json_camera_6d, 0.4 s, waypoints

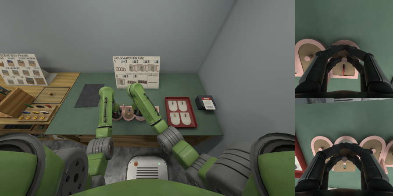R -48 115 743, 7 62 78, -100 4 6, 0, tips 18 -4 146, 18 6 146, -18 13 146, -18 -10 146. L -249 141 787, 1 68 74, -100 1 0, 0, tips 18 8 146, 18 -5 146, -18 -11 146, -18 14 146. Base. Head 0 54. Camera 757, 0 -58 -81
{"right": {"position": [-0.048, 0.115, 0.743], "rotation": [-0.001, 0.780, -0.626, -0.997, 0.045, 0.058], "gripper": 0.000, "thumb": [0.018, -0.004, 0.146], "index": [0.018, 0.006, 0.146], "middle": [-0.018, 0.013, 0.146], "ring": [-0.018, -0.010, 0.146]}, "left": {"position": [-0.249, 0.141, 0.787], "rotation": [0.005, 0.735, -0.678, -1.000, 0.008, 0.000], "gripper": 0.000, "thumb": [0.018, 0.008, 0.146], "index": [0.018, -0.005, 0.146], "middle": [-0.018, -0.011, 0.146], "ring": [-0.018, 0.014, 0.146]}, "base": [0.000, 0.000, 0.000], "head": [0.001, 0.948]}

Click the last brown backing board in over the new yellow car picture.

{"right": {"position": [-0.048, 0.115, 0.742], "rotation": [-0.001, 0.780, -0.626, -0.997, 0.045, 0.058], "gripper": 0.000, "thumb": [0.018, 0.005, 0.141], "index": [0.018, -0.008, 0.138], "middle": [-0.018, -0.002, 0.139], "ring": [-0.018, 0.005, 0.140]}, "left": {"position": [-0.248, 0.144, 0.791], "rotation": [0.005, 0.746, -0.665, -1.000, 0.008, 0.001], "gripper": 0.000, "thumb": [0.018, 0.006, 0.145], "index": [0.018, -0.003, 0.145], "middle": [-0.018, -0.007, 0.145], "ring": [-0.018, 0.010, 0.144]}, "base": [0.000, 0.000, 0.000], "head": [0.000, 0.948]}
